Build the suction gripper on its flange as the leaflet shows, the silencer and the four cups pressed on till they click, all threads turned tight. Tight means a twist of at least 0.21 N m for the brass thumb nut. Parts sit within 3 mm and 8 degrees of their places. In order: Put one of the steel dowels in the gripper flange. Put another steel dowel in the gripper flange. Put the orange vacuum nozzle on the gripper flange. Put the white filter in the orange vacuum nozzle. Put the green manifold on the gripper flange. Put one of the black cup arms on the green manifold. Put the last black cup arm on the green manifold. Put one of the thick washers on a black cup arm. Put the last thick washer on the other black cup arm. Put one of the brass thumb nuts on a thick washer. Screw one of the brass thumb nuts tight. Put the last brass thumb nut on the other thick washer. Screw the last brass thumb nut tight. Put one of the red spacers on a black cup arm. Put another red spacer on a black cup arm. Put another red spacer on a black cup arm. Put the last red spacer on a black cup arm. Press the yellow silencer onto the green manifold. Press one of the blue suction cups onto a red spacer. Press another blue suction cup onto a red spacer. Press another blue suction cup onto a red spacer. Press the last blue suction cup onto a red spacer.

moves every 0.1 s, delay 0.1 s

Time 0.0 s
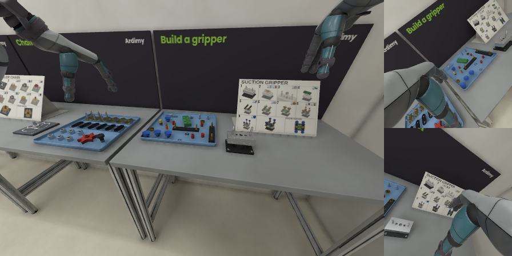C530 R590509352500600499545501590119t521486652i530630654m506630655e639505245 L416528362500600500455500411119t521514652i530370654m506370654e341554291 E526530

hold
R500497500e499506506 L500497500
R500489499e497514515 L500490499e501493501
R499481499e494514520 L499482499e501486501
R500475499e491509521 L499475499e501479501
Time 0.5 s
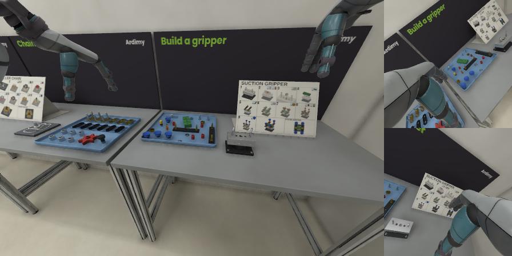C530 R591508353500600500545500590119t521486652i530630654m506630655e638513250 L416527363500600500455500411119t521514652i530370654m506370654e342554292 E526530

R500472499500500499500e489505521 L500472499500500500500e500474500
R500473500e488501519 L500472500e499473499
R500477501e488499517 L500476501e499476499
R500482502e488500516 L500481501e500480499
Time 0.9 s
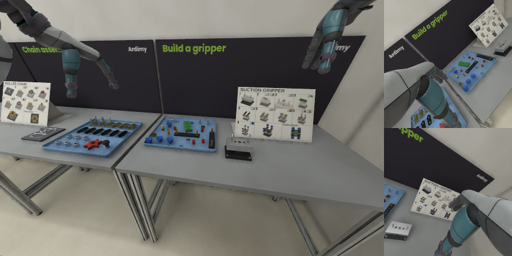C530 R592506355500600500544500590119t521486652i530630654m506630655e635524261 L417525365500600500455500411119t521514652i530370654m506370654e343553295 E526530

R501488502499500500500e489503514 L501487501e501486500
Re491508512 L501494501e501493500
R500501501 Le501500501
hold
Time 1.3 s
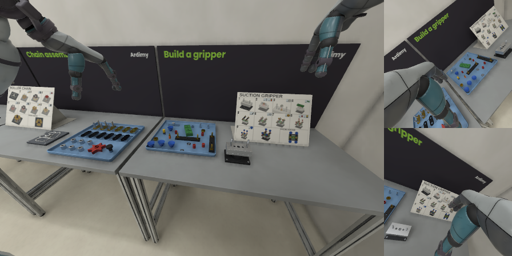C530 R593510357500600500544501590119t521486652i530630654m506630655e632533266 L418528366500600500455500411119t521514652i530370654m506370654e344555296 E526530

R500499500
hold
L500500500
B501502500
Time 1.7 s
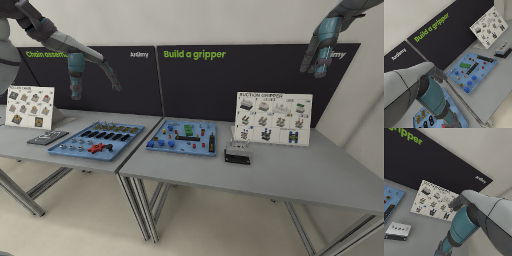C530 R593509357500600499544500590119t521486652i530630654m506630655e632532266 L418528366500600500455500411119t521514652i530370654m506370654e344555296 E526530

B504506501
B507511502
B510516503
B513520503
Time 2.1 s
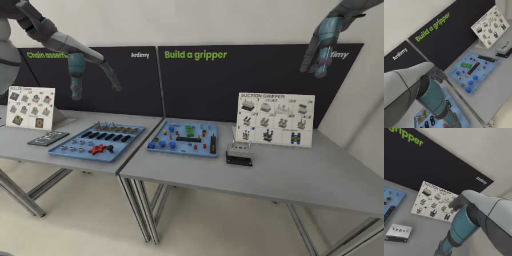C530 R593509357500600500544500590119t521486652i530630654m506630655e631532267 L418528367500600501455500411119t521514652i530370654m506370654e344555296 E526530

B516524503
B518527504
B520530505
B522533505
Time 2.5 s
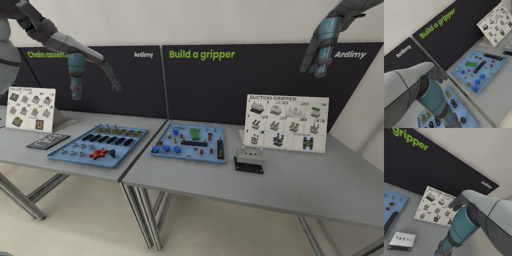C530 R593509357500600500544500590119t521486652i530630654m506630655e631532267 L418528367500600500455500411119t521514652i530370654m506370654e344555296 E526530

B523536505
B524537505
B524538506
B525538506
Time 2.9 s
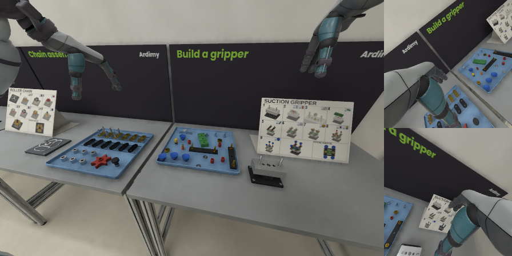C530 R593509357500600499544500590119t521486652i530630654m506630655e632532266 L418528367500600500455500411119t521514652i530370654m506370654e344555296 E526530

B525537506
B524536505
B523535505
B521534505
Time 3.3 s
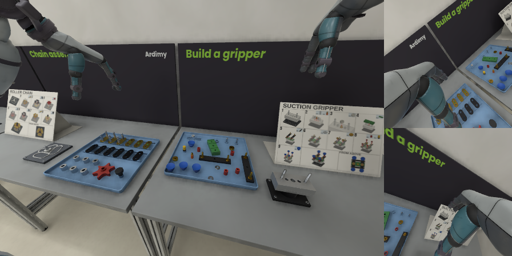C530 R593509357500600499544501590119t521486652i530630654m506630655e633532264 L418528367500600500455500411119t521514652i530370654m506370654e345555294 E526530

B520531505
B518528504
B516524504
B513520503
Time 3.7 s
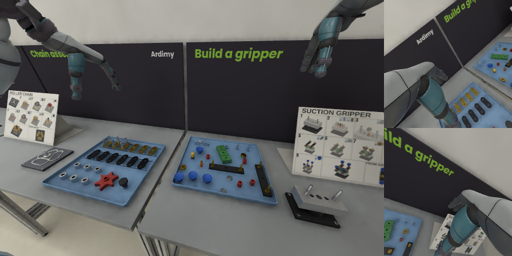C530 R593509357500600499544501590119t521486652i530630654m506630655e632532266 L418528366500600500455500411119t521514652i530370654m506370654e344555296 E526530

B510516502
B507511502
B505507501
hold
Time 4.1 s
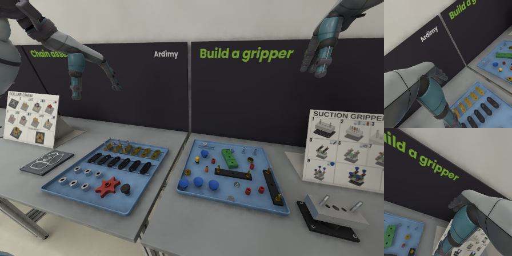C530 R593509357500600499544501590119t521486652i530630654m506630655e632532266 L418528367500600500455500411119t521514652i530370654m506370654e344555296 E526530

hold
hold
hold
hold
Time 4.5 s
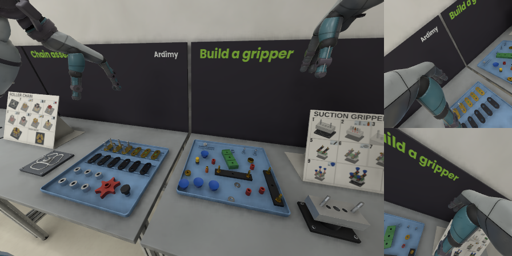C530 R593509357500600499544500590119t521486652i530630654m506630655e632532267 L418528367500600500455500411119t521514652i530370654m506370654e344555296 E526530

hold
hold
hold
hold
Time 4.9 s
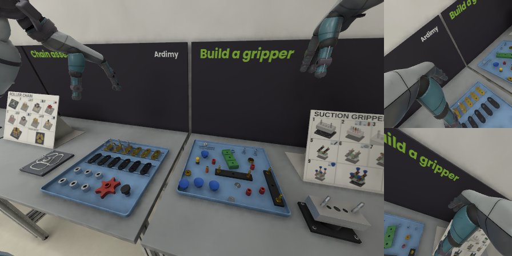C530 R593509357500600499544501590119t521486652i530630654m506630655e632532266 L418528367500600500455500411119t521514652i530370654m506370654e344555296 E526530

Re502496497
Re507487490 Le500501500
Re511479483
Re511474480 Le500499500
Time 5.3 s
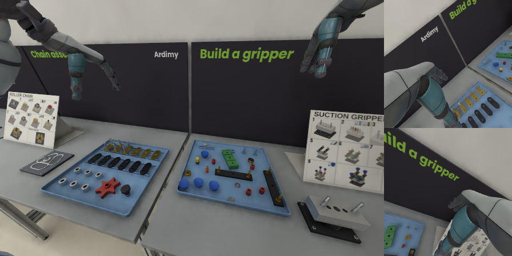C530 R593510357500600499544501590119t521486652i530630654m506630655e634527263 L418528367500600500455500411119t521514652i530370654m506370654e344555296 E526530

Re510471479
R499500500e508472480
Re507472479
Re506473479
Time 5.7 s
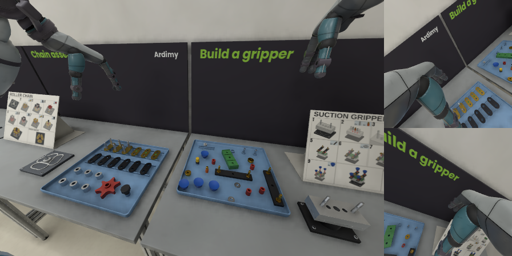C530 R592509357501600499545501590119t521486652i530630654m506630655e638515254 L418528367500600500455500411119t521514652i530370654m506370654e344555296 E526530

Re504471479
Re502471480
Re501472480
Re499471481
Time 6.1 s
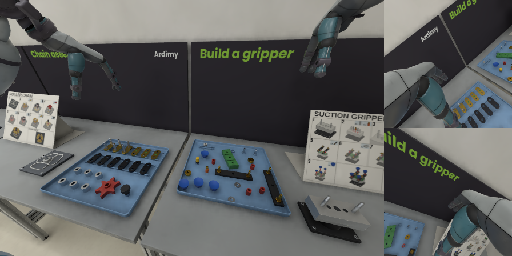C530 R592509357500600499544501590119t521486652i530630654m506630655e638503246 L418528366500600500455500411119t521514652i530370654m506370654e344555296 E526530

Re499478485
hold
hold
hold
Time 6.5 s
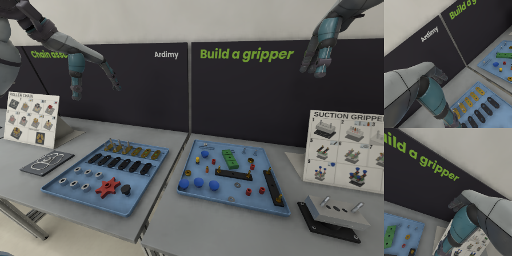C530 R593509357500600499545501590119t521486652i530630654m506630655e638497242 L418528367500600500455500411119t521514652i530370654m506370654e344555296 E526530

hold
hold
E493502
E471508
E439518
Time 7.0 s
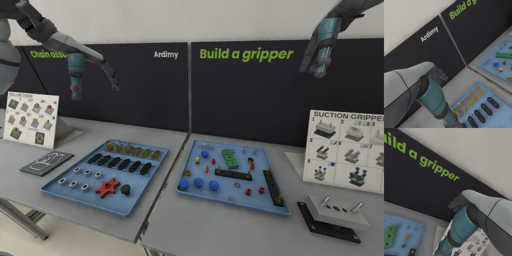C530 R591509358500600500543500590119t521486652i530630654m506630655e638497244 L416528365500600500456500410119t521514652i530370654m506370654e343555294 E526530

E406527
E385534
E381535
E396530
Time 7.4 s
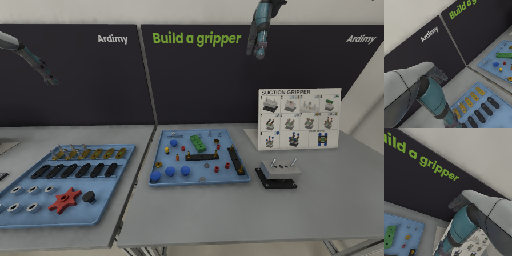C538 R525506385500600500499500600119t521486652i530630654m506630655e617494303 L365525315500600500500500400119t521514652i530370654m506370654e330552219 E500538

E427521
hold
hold
hold
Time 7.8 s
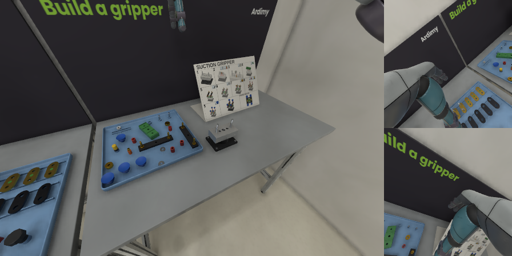C542 R486505386500600500475500597119t521486652i530630654m506630655e596493329 L348523280500600500524500403119t521514652i530370654m506370654e338550178 E486542

hold
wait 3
Ri499500500m500498500
Ri497500500m500476498
Ri494500500m500446482
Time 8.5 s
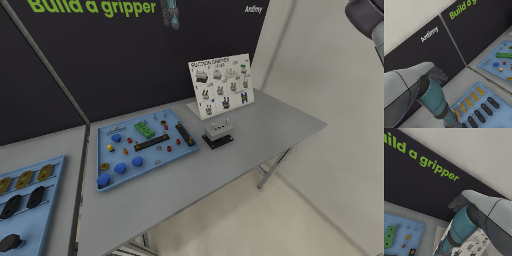C542 R485505386500600500474500597116t521486652i528629654m506616654e595493330 L347523278500600500525500403119t521514652i530370654m506370654e338550176 E485542

Ri493500499m502433454
Rm503451448
Rm502478462
hold
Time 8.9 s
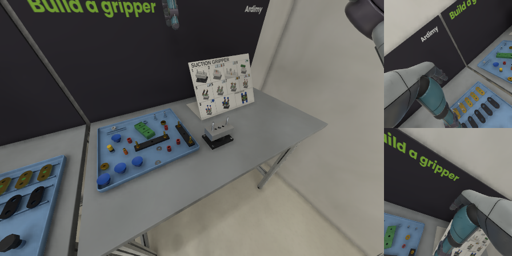C542 R485505386500600500474500597084t521486652i522626654m508556602e595493330 L347523278500600500525500403119t521514652i530370654m506370654e338550176 E485542

Rm500498492
Ri499499500m500500494
R500496500t500503501i499496500
R500490500t500507501i500493500
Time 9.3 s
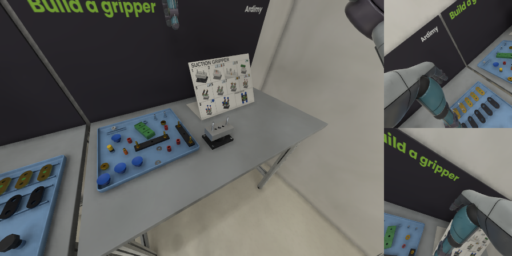C542 R485504386500600500474500597081t521487652i521621655m508555593e594493330 L347523278500600500525500403119t521514652i530370654m506370654e338550176 E485542

R499491500t500510501i500493499
R497497501t500511501i500493499
R496506503500499500500t500510500i500493499
R495516505t500511500i500492500
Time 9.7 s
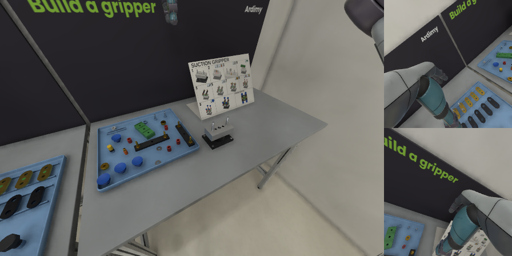C542 R484503387500600500474500596064t522499653i521612655m508555593e593492331 L347523279500600500525500403119t521514652i530370654m506370654e338550177 E485542

R494522505501499500500t500511500i500490500e501508503
R494524504t500511500i500489500e501508503
R494523503501499500500t500511500i500489500e502509503
R494524503t500510500i500489500
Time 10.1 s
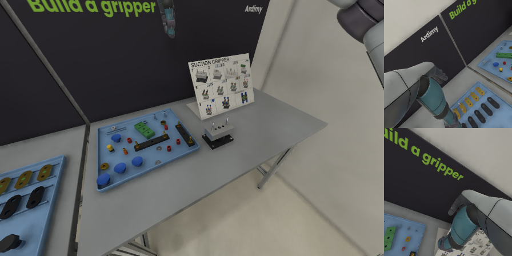C542 R481512389501600501472499596044t522513653i522599655m508555593e593496332 L347523278500600500525500403119t521514652i530370654m506370654e338550176 E485542

R494525504500499501500t500510500i501489500
R494525504500499501500t500509500i501489500
R495525504t500510500i501488500
R494525503501499500500t500510500i501489500e501510503
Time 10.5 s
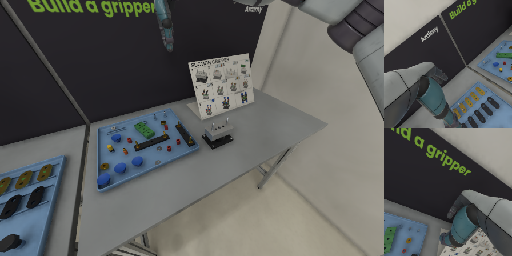C542 R479523390500600501471499596026t522524653i523586655m508555593e593501334 L347523278500600500525500403119t521514652i530370654m506370654e338550176 E485542

R494524503t499510500i500495500e500509503
R494524503501499500500t500510500i500496500e501510503
R494524504500499501500t500503499i500495499m500500499e501511503
R495525504500499501500i500498500m501500500
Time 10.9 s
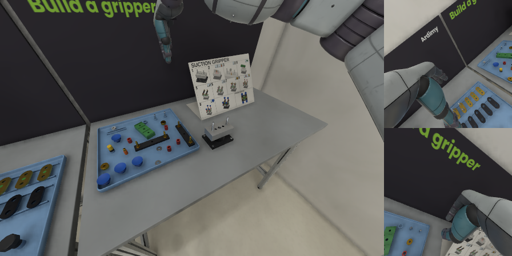C542 R476535392499600502470498595011t521535653i523577655m508555592e593505335 L347523278500600500525500403119t521514652i530370654m506370654e338550176 E485542

R495525503t500502500
R494524503501499500500t500504499i500498499
R494524503t501511498i502490497m500500497
R494525503500499500500t500501500i500501500m499500500
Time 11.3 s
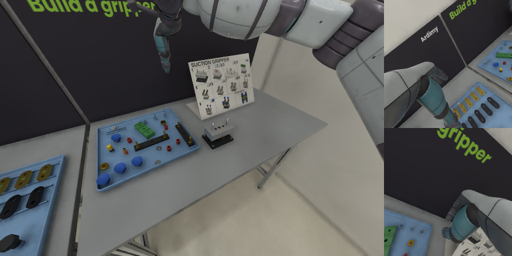C542 R473544393500600503469497595005t522539652i524574654m509555592e593511337 L347523278500600500525500403119t521514652i530370654m506370654e338550176 E485542

R495525504t500501500i500500501e498510503
R495525504501499501500t500505499i500497499m500500498e500509502
R494524504501499501500t499498501i499503501m500500501e500509502
R495524503
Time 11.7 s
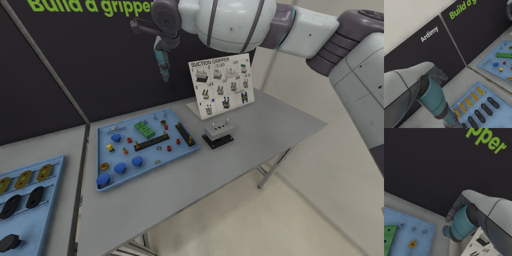C542 R471555395499600503467497594000t522543652i524572653m509555591e592515338 L347523278500600500525500403119t521514652i530370654m506370654e338550176 E485542

R494525503500499500500
R494525504501499500500t500498500
R495524504i500501500
R495524503501499501500
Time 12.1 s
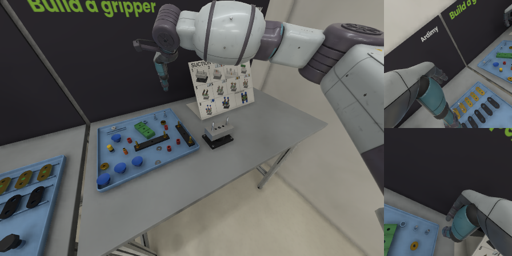C542 R469565396499600504466496594008t521538653i523578655m508555593e590521340 L347523278500600500525500403119t521514652i530370654m506370654e338550176 E485542

R495524503e498510502
R495525503500499500500e497509502
R495524503500499500500e498512502
R495526503e498513502
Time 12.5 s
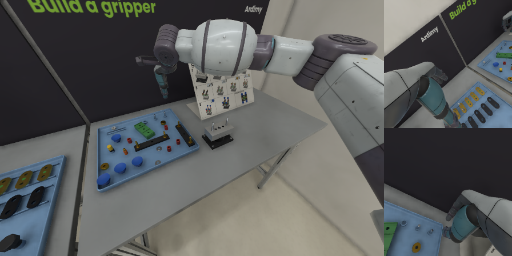C542 R466576398499600504465496594008t521538653i523578655m508555593e589526341 L347523279500600500525500403119t521514652i530370654m506370654e338550177 E485542

R496525503501499500500e497512502
R496524503e497513502
R496525502e497513502
R497523502e499511501
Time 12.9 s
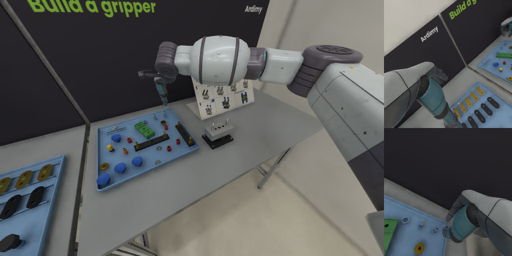C542 R465588399499600505464495593008t521538653i523578655m508555593e588531342 L347523278500600500525500403119t521514652i530370654m506370654e338550176 E485542

R498518501e501507500
R499513500
R500508500
hold
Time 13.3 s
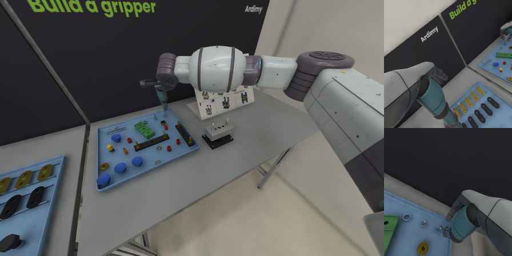C542 R464593399499600505464495593008t521538653i523578655m508555593e587534342 L347523278500600500525500403119t521514652i530370654m506370654e338550176 E485542

R500500500500500501500
R500500500
hold
hold
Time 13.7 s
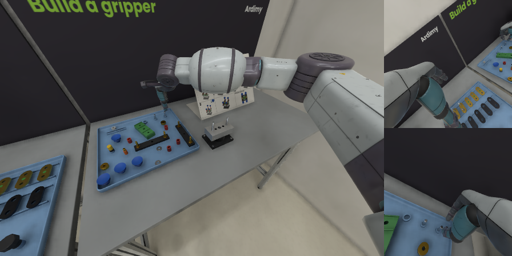C542 R464593399498600505464495593008t521538653i523578655m508555593e587534342 L347523278500600500525500403119t521514652i530370654m506370654e338550176 E485542

hold
R499508499
R499515499
R499518499
R499515500
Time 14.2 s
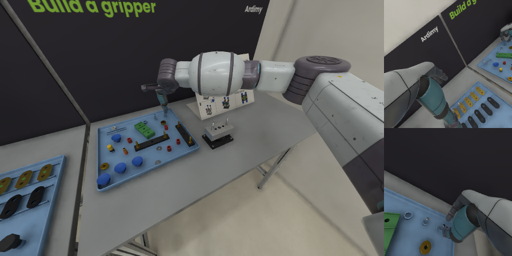C542 R464598399498600505464495593008t521538653i523578655m508555593e587537342 L347523278500600500525500403119t521514652i530370654m506370654e338550176 E485542

R500512500
R500508500
R500504500
hold
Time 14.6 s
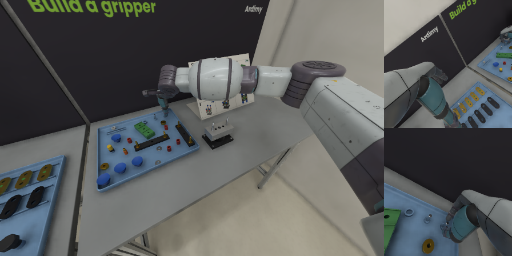C542 R464602399498600505464495593008t521538653i523578655m508555593e587539342 L347523278500600500525500403119t521514652i530370654m506370654e338550176 E485542

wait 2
Rt500502500i500496500
Rt500504500i500495500
Ri500495500
Rt500503501i501494500
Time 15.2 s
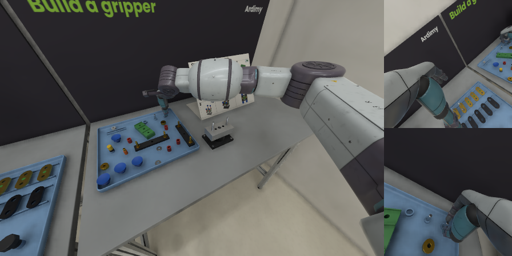C542 R464602399498600505464495593004t521540653i524574655m508555593e587539342 L347523278500600500525500403119t521514652i530370654m506370654e338550176 E485542

Rt500503500i501495500
Rt500504500i501494500
Rt500501500i500498500
Rt501504499i501495498m500500499
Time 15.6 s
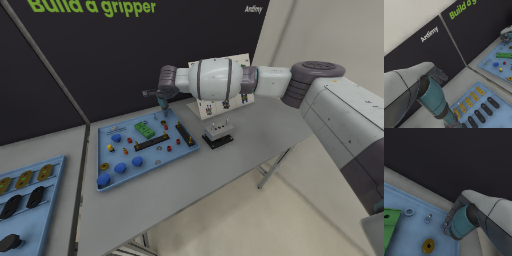C542 R464602399498600505464495593000t521543653i525570656m508555593e587539342 L347523278500600500525500403119t521514652i530370654m506370654e338550176 E485542

Rt501508498i501492497m500499496
Rt502511497i502489496
R500496500t501511497m500500496e500494500
R501488499500499500500t501511497m500500496
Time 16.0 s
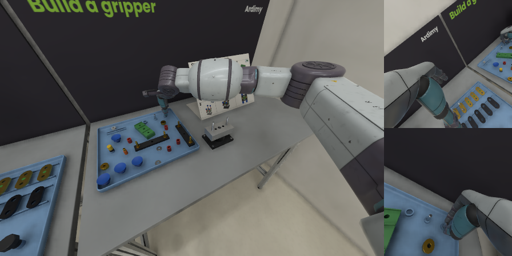C542 R464602399498600505464495593000t521544653i525569655m508554589e587538342 L347523278500600500525500403119t521514652i530370654m506370654e338550176 E485542

R506479496500498500500m500500496
R515474490500497499500m500500496
R525472483500496500500
R534474477500494500500t502510497i501489496m500500496e542486485
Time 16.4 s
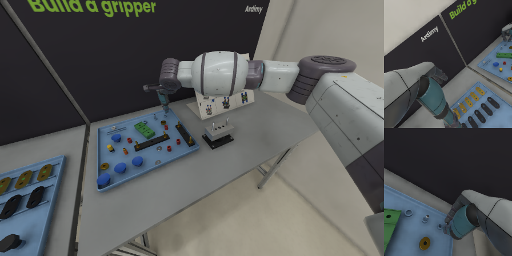C542 R468592396498600505461495592000t521544653i525569655m508554584e595534340 L347523278500600500525500403119t521514652i530370654m506370654e338550176 E485542

R539477473500492500500e547486481
R541478472499492500500m500500496
R542482471499492500500
R543482471499491499500m500501498
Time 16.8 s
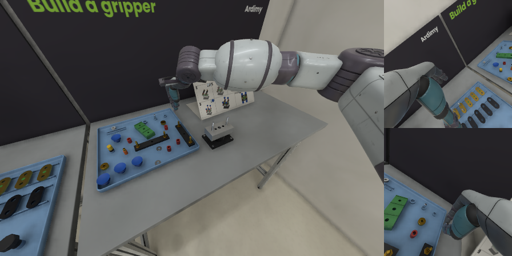C542 R484583385497600505451494587000t521544653i524569655m508554580e615530331 L347523278500600500525500403119t521514652i530370654m506370654e338550176 E485542

R543483471499491499500e547494470
R543483471499492500500e545494468
R543483471499492500500e545498465
R544486470498492499500e543502464
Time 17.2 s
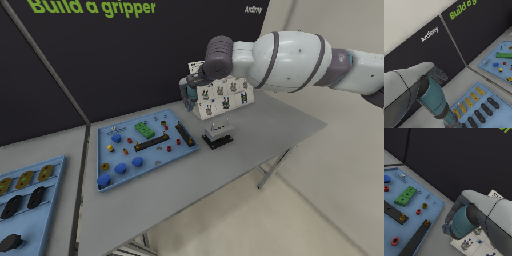C542 R503575372497600506441493580000t521544653i524569655m508555579e635528317 L347523278500600500525500403119t521514652i530370654m506370654e338551176 E485542

R543487471499491500500e541501461 Le500498500
R542495472499491500500e538505459
R537503475499493500500e532507462
R530512480498495500500
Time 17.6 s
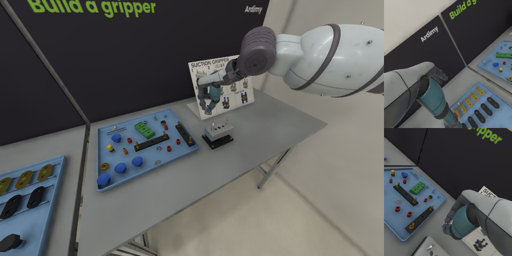C542 R521571360496600505431493572000t521544653i524569655m508555579e651530300 L347523278500600500525500403119t521514652i530370654m506370654e338551177 E485542

R521519486498496499500
R511522492499497499500
R504520498
R501516500
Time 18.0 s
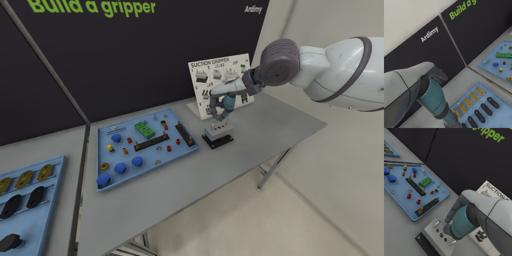C542 R528579355496600504428495569000t521544653i524569655m508555579e657534293 L347523278500600500525500403119t521514652i530370654m506370654e338550177 E485542

R500509500
hold
hold
Rt503511497
